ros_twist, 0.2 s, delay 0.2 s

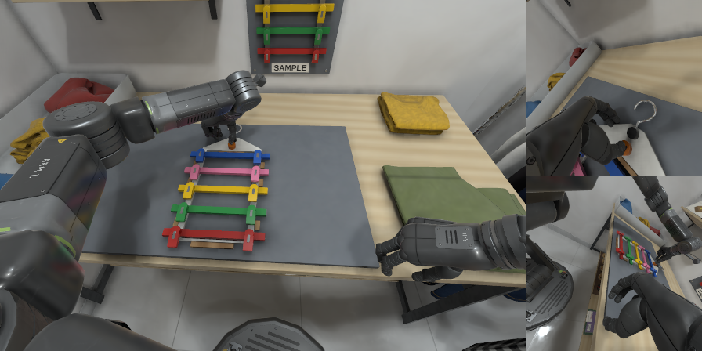R 297 -161 105, 0 0 -100, 7 100 0, 32, tips 15 23 125, 24 70 126, 6 71 126, -10 40 66, -21 39 60. L 586 315 46, 1 -1 -100, -25 -97 1, 34, tips 14 -23 124, 23 -72 126, 6 -72 126, -10 -40 66, -22 -39 59. Base. Head 18 47. Camera 104 22 531, 60 21 -78, 30 -95 -3

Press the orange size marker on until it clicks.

right_twist: {linear: {x: 0.001, y: 0.002, z: 0.000}, angular: {x: 0.00, y: 0.00, z: 0.00}}
right_gripper: {position: 0.032}
right_thumb: {thumb_x: 0.000, thumb_y: 0.000, thumb_z: 0.000}
right_index: {index_x: 0.000, index_y: 0.000, index_z: 0.000}
right_middle: {middle_x: 0.000, middle_y: 0.000, middle_z: 0.000}
right_ring: {ring_x: 0.000, ring_y: 0.000, ring_z: 0.000}
right_little: {little_x: 0.000, little_y: 0.000, little_z: 0.000}
left_twist: {linear: {x: 0.001, y: 0.001, z: 0.027}, angular: {x: 0.00, y: 0.00, z: 0.00}}
left_gripper: {position: 0.037}
left_thumb: {thumb_x: 0.006, thumb_y: 0.007, thumb_z: -0.002}
left_index: {index_x: 0.000, index_y: 0.000, index_z: 0.000}
left_middle: {middle_x: 0.000, middle_y: 0.000, middle_z: 0.000}
left_ring: {ring_x: 0.000, ring_y: 0.000, ring_z: 0.000}
left_little: {little_x: 0.000, little_y: 0.000, little_z: 0.000}
cmd_vel: {linear: {x: 0.000, y: 0.000}, angular: {z: 0.00}}
head: {pan: 0.00, tilt: 0.00}
